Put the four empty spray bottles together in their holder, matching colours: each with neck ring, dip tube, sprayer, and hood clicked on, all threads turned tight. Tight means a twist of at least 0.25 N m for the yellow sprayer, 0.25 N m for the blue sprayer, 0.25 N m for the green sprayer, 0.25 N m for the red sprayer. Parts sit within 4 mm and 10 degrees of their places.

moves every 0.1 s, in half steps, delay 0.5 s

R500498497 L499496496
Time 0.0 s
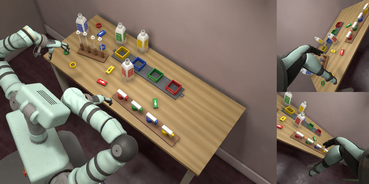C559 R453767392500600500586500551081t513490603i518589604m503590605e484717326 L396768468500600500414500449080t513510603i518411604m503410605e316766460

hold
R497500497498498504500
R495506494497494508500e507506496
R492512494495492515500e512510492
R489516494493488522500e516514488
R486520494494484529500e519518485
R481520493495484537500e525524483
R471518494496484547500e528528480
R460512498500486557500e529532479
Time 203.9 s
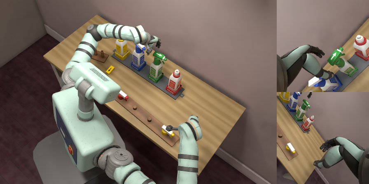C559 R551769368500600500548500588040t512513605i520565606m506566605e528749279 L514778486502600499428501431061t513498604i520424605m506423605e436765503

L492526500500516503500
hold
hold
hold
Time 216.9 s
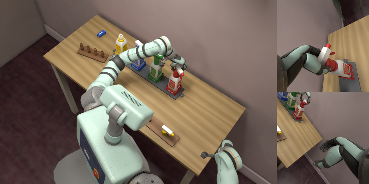C559 R581769342500600500549500587040t512513605i520565606m506566605e557749253 L548794465500600499400500507028t514481604i520440605m505440605e467793475

Lt500496500i500502500m500502500
L497498500t500501500i500499500m500499500
L497496500t500501500i500499500m500499500
Lt500501500i500498500m500498500
L499492499t500502500i500498500m500498500
L496480498499500487500t500506500i500494500m500494500
L493468498497500473500t499506500
L492466500496500466500
L490470501496500466500
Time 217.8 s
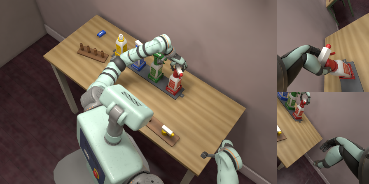C559 R581769342500600500549500587040t512513605i520565606m506566605e557749253 L548794465500600499401500515032t514483604i520438605m505438605e468794474

L490478501495500467500i500499500
L493486507495500470500
L512494537497496481500e512532481
L539498559500492494500e539504487
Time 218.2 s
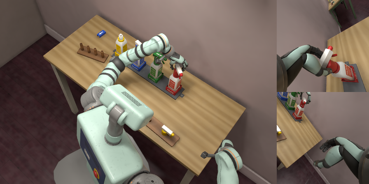C559 R581769342500600500549500587040t512513605i520565606m506566605e557749253 L548790465510599498402510515041t513487604i520433605m505433605e466796474

L569500529500490500500e562490485
L583498482500490500500e571490477
L557496435503490500500e551502476
L515496409503490500500
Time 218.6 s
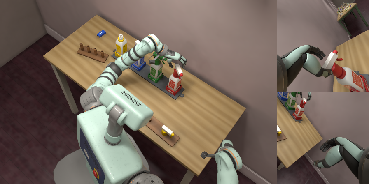C559 R581769342500600500549500587040t512513605i520565606m506566605e557749253 L547785465535594494407535514045t513489604i520432605m505432605e462806471

L468496419501490499500
L436496450499492499500
L421500490499492501500e445514514
L422500527499490501500t501503500e438512515
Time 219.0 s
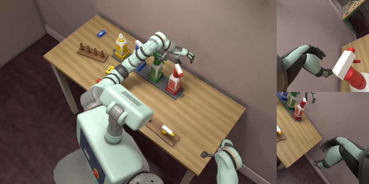C559 R581769343500600500549500587040t512513605i520565606m506566605e557749253 L561786471537593496408537508045t513490604i520432605m505432605e473805467

L444500561500490500500e448506514
L474500579500492500500e473500508
L513498577499492501500e508494500
L546498563500490500500e540488494
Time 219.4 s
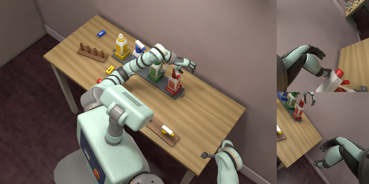C559 R581769342500600500549500587040t512513605i520565606m506566605e557749253 L557785455538593500407538502043t512488604i520432605m505432605e471808466

L571498531503490500500t498499500e560488486
L580498496503490500500e569490481
L566498460501490499500t498497500e561496478
L541498431501490499500e544504477
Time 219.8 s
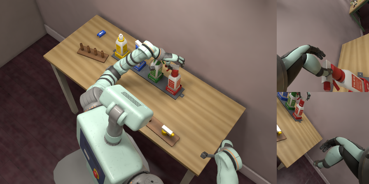C559 R581769342500600500549500587040t512513605i520565606m506566605e557749253 L546786466538593502408538495045t514489604i520432605m505432605e460810469

L503496419500492497500t502496500e519512483
L466496423499492499500t504497501e496516493
L436498450500490500500e471516504
L419498484500490500500t504503500e451512514
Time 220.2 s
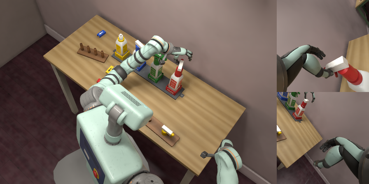C559 R581769342500600500549500587040t512513605i520565606m506566605e557749253 L559786474537593505408537488048t513492604i520432605m505432605e471807467

L422498524500492500500t502504500e441508518
L437500556499492501500e445506517
L472500576499490501500t498503500
L508500581500490500500
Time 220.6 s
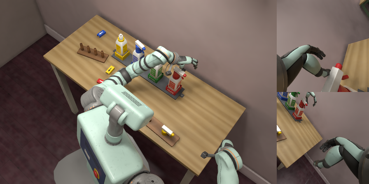C559 R581769342500600500549500587040t512513605i520565606m506566605e557749253 L561786459537593507409537482042t510486604i520432605m505432605e476809464

L543498566500490500500t497503500
L569498541500490500500t497500500
L577498499501492499500t498497500e569490478
L569498463501490499500t499496500e568496471
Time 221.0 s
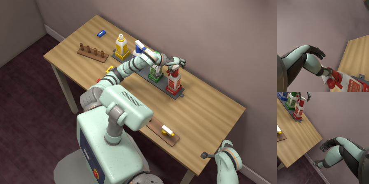C559 R581769342500600500549500587040t512513605i520565606m506566605e557749253 L546786462536593510411538476044t515488605i520432605m505432605e464811467

L540496434501490499500t500497500e550502472
L514492423501492501500t504497500e540502475
L507480459495494512500
L505468503489498526500
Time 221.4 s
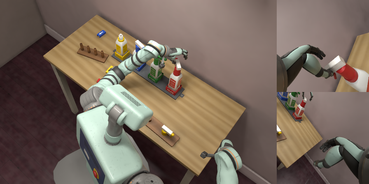C559 R581769342500600500549500587040t512513605i520565606m506566605e557749253 L554787477535593512412537469049t513494605i520432605m505432605e468808467

L481476512487500530500t501501500
L450494501486500529500
L435502496486500529500
L438502494487500528500e464460538
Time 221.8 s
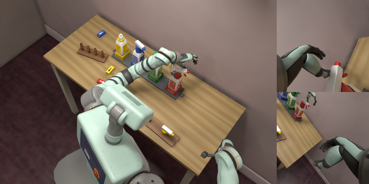C559 R581769342500600500549500587040t512513605i520565606m506566605e557749253 L564787465533593515414536463045t511490604i520432605m505432605e480808462

L459502496493500517500e472468528
L483498499497500505500
hold
hold
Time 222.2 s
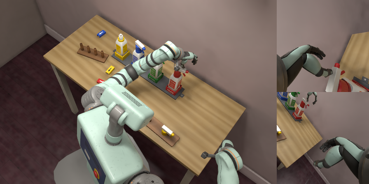C559 R581769342500600500549500587040t512513605i520565606m506566605e557749253 L560784465513599506410514460045t513489604i520432605m505432605e485798464

L499498499
hold
hold
hold
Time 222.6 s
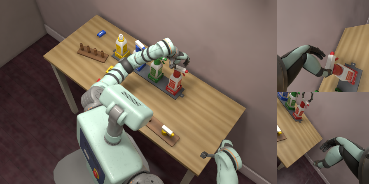C559 R581769342500600500549500587040t512513605i520565606m506566605e557749253 L551784464500600500409500459045t513489604i520432605m505432605e479792470

hold
hold
hold
L496508498500506500500
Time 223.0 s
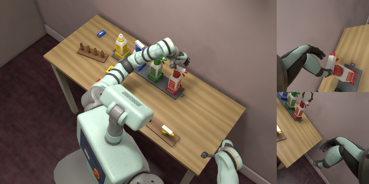C559 R581769342500600500549500587040t512513605i520565606m506566605e557749253 L551784464500600500409500459045t513489604i520432605m505432605e479792470

L496520498500510500500
L497522500
L499520499500504500500
L497514497500508500500
L496506498500512500500
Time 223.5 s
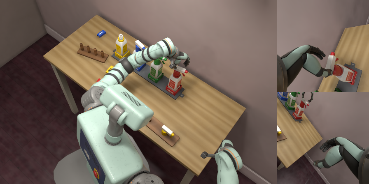C559 R581769342500600500549500587040t512513605i520565606m506566605e557749253 L551784464500600500409500459045t513489604i520432605m505432605e479792470

L496500498500522500500e508516488
L497498497500534500500
L496498496500538500500
L495496497500538500500
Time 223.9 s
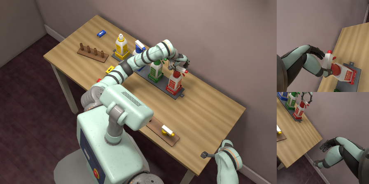C559 R581769342500600500549500587040t512513605i520565606m506566605e557749253 L551789464500600500407500464045t513489604i520432605m505432605e478797468

L496496496500538500500e512506492
L496498496500538500500
L496496496500538500500t498500500
L495496497500538500500t497500500
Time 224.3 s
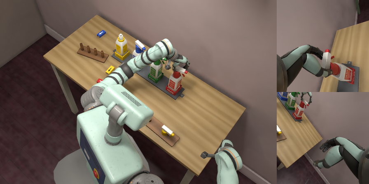C559 R581769342500600500549500587040t512513605i520565606m506566605e557749253 L551791464500600500402500481045t513490604i520432605m505432605e479801466

L493496495500538500500i502502500e512498492
L493496495500538500500t495500500i502503500
L495498494500540500500t494500500
L493496495500538500500t492499500i503504500
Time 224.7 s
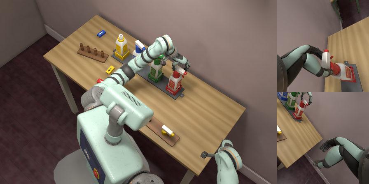C559 R581769342500600500549500587040t512513605i520565606m506566605e557749253 L550791463500600500400500510046t515490604i519430605m505432605e480801466

L493496495500526500500t494494500i504503501m500502500
Lt494487498i503506500m500506499
Lt495481497i503510500m500509499
hold
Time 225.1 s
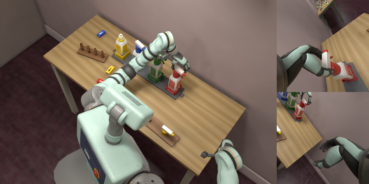C559 R581769342500600500549500587040t512513605i520565606m506566605e557749253 L550791463500600500407500537047t517490605i517429605m505432605e481800465

L495498494500502500500t494486498i503510500m500503500
L497498494500488500500t493493499i503507500m500497500
L499498496500474500500t493504500i504501500m500489501
L500496497500466500500t494511500i504497500m501485501
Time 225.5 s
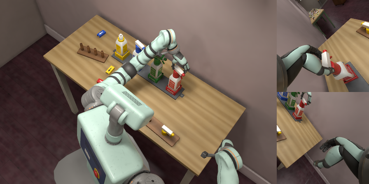C559 R581769343500600500549500587040t512513605i520565606m506566605e557749253 L550791463500600500414500552045t520488605i516428605m505433605e482798466

L500496500500464500500t495512500i503496500
L500492500500462500500t496510500i503495500
L500486503500464500500t499504500i501498500
L499472501500478500500
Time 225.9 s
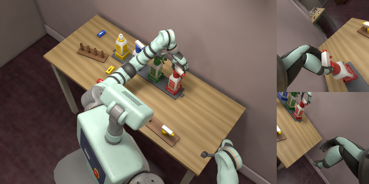C559 R581769343500600500549500587040t512513605i520565606m506566605e557749253 L550791463500600500412500547039t519485604i516427605m505439604e481799466

L497458497500490500500e509470508
L493450480500492500500e508464509
L487450461500490500500e501462513
L482472438500488500500
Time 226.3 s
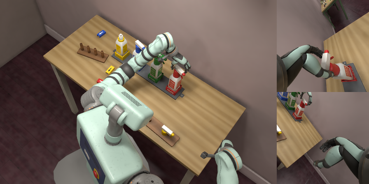C559 R581769342500600500549500587040t512513605i520565606m506566605e557749253 L550790463500600500402500521060t513497605i520424605m506425605e479800466

L477502421500486500500
L475526412499484499500
L476544414499484499500e495520497
L476552417497484500500e500522494
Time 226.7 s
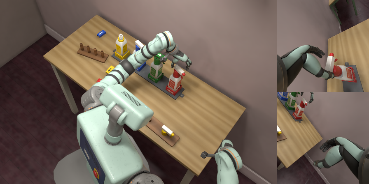C559 R581769342500600500549500587040t512513605i520565606m506566605e557749253 L550782461500600500400500509062t513498605i520423605m506424605e480793469

L476554417499484501500e505516493
L476554419499484501500e512508492
L476552419497484500500e518504490
L476552417497484500500e528500486
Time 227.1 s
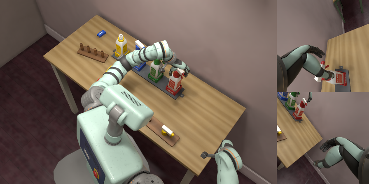C559 R581769342500600500549500587040t512513605i520565606m506566605e557749253 L546782445500600501400500498062t513498605i520423605m506424605e477789471

L476552417500484500500e536494481
L476554419500484500500
L477554421497484500500
L480554427497486500500
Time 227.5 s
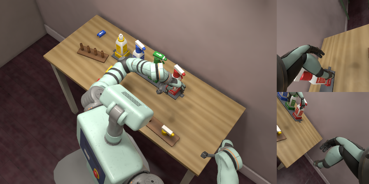C559 R581769342500600500549500587040t512513605i520565606m506566605e557749253 L541795427500600501401500485062t513498605i520423605m506424605e478792470

L482556438499486501500e550484466
L487552458499488501500e535494474
L490544477499490501500e515516481
L493524490e505518490
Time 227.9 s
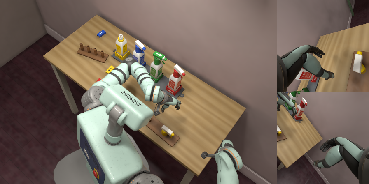C559 R581769342500600500549500587040t512513605i520565606m506566605e557749253 L536807409500600501404501473062t513498605i520423605m506424605e486790466

L495506497
hold
hold
hold
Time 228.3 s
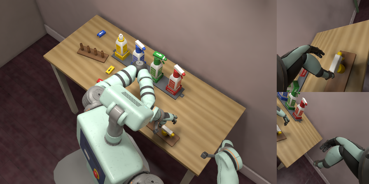C559 R581769342500600500549500587040t512513605i520565606m506566605e557749253 L533820396500600501407500463062t513498605i520423605m506424605e496787459

hold
hold
hold
hold
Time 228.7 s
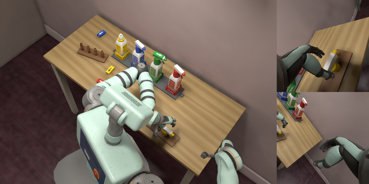C559 R581769342500600500549500587040t512513605i520565606m506566605e557749253 L532824394500600500408500461062t513498605i520423605m506424605e497788458

hold
L497496503
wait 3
L497520500t500495500i500505500m500506500
L496540501t500489500i500511500m500511500
L496542501500500497500t500489500i500512500m500512500
L497534500t500489500i500512500m500512500
L497520500t500490500i500510500m500505500e483534496
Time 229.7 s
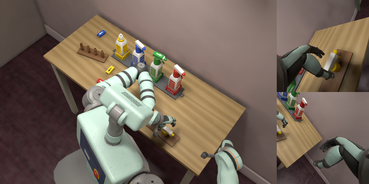C559 R581769342500600500549500587040t512513605i520565606m506566605e557749253 L532823395500600500408500461062t513498605i520423605m506424605e497789458

L497508500t500492500i500506500m500505500
L497502500t500501500i500501500m500501500
Lt501495499i499503499m499505499
Lt501488497i499506498m499507497
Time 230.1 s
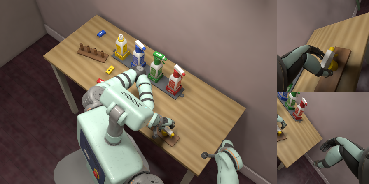C559 R581769342500600500549500587040t512513605i520565606m506566605e557749253 L532830395500600500408500461044t513490605i520433605m506434605e494796458

L497494500t501483496i499508498m499508497
L497478500
L499460501t501482495i499509498m500509497
L501444510500498500500
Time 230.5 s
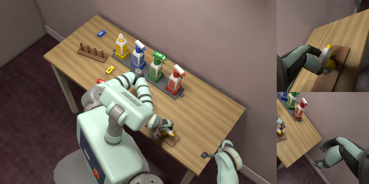C559 R581769342500600500549500587040t512513605i520565606m506566605e557749253 L532834395501600500408501461031t513484605i520440606m506440606e492800457

L504434523500494500500t501483496
L513428542500492500500
L519428558500490500500e476454533
L522428566500490500500e468466534
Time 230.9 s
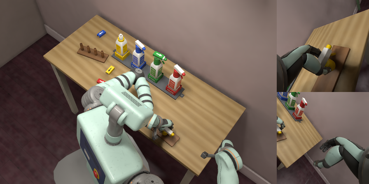C559 R581769342500600500549500587040t512513605i520565606m506566605e557749253 L532832395500600500408501461029t513483604i520441605m505441605e493799457

L526428571500490500500e466466531
L526430571500490500500e467468527
L526430571501490499500e471470521
L526430571501490499500e475472517
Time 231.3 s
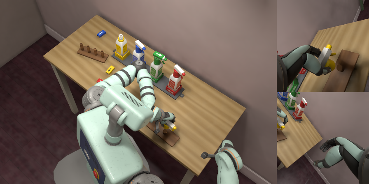C559 R581769342500600500549500587040t512513605i520565606m506566605e557749253 L534819400501600500409501458028t513483604i520442605m505441605e494785462

L526430571500488500500e479474513
L524430572500488500500e484476509
L524430572501490499500e490476507
L526432574501490499500e493478504
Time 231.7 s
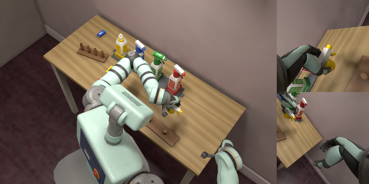C559 R581769342500600500549500587040t512513605i520565606m506566605e557749253 L540804415500600499413500451028t513483604i520442605m505441605e487777469

L527436575501490499500e501484499
L527444575501490499500e507494496
L527462572501490499500
L521484559501492499500
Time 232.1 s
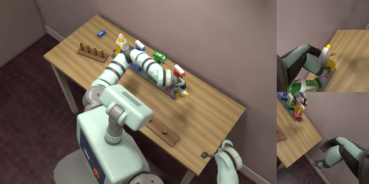C559 R581769342500600500549500587040t512513605i520565606m506566605e557749253 L547789431500600499417499444028t513483604i520442605m505441605e482770472

L515506543501494499500t500483496m500509498
L506510522
L500502506
hold
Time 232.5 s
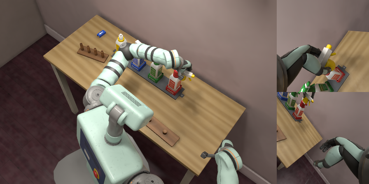C559 R581769342500600500549500587040t512513605i520565606m506566605e557749253 L553775447500600499422499438028t513483604i520442605m505441605e481766472

hold
hold
hold
B499502500
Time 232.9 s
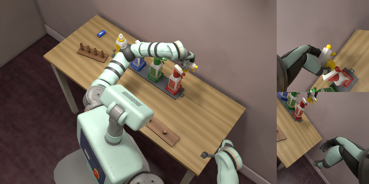C559 R581769342500600500549500587040t512513605i520565606m506566605e557749253 L557775457500600499425499434028t512483604i520442605m505441605e482768472

B497508500
B495516500
B492524500
B489533500
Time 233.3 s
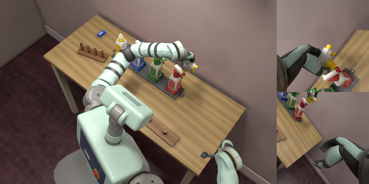C559 R581769342500600500549500587040t512513605i520565606m506566605e557749253 L557775457500600500424500434028t512483604i520442605m505441605e482769472

B486540499
B484547499
B482552500
B480557500
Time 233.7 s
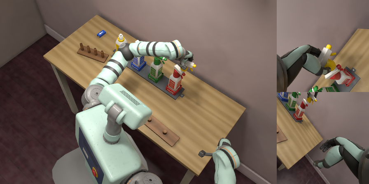C559 R578769345499600500549500587040t512513605i520565606m506566605e555749255 L554775460500600500424500434028t512483604i520442605m505441605e479769474

B479560500
B478563499
B478565499
B478565500
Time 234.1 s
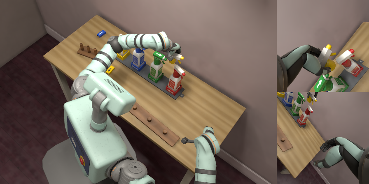C559 R562769358500600500549500587040t512513605i520565606m506566605e541749267 L538775473500600500424500435028t512483604i520442605m505441605e465769486

B478564500
B478562499
B480559499
B481555500
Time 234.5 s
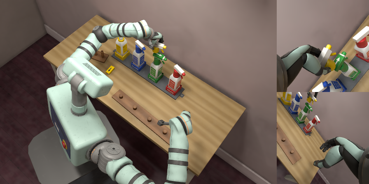C559 R540769376500600500549500587040t512513605i520565606m506566605e519749285 L517775491500600500424500435028t512483604i520442605m505441605e444769504

Lt502483496m500510496 B483549500
B485543500
B487537500
B490529500
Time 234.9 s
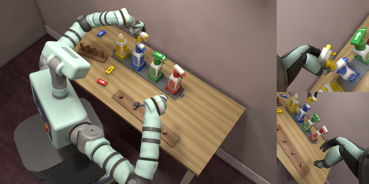C559 R517769396500600500549500587040t512513605i520565606m506566605e496749304 L494775511500600499424500435028t512483604i520442605m505441605e422769523

B493521500
B496513500
hold
hold
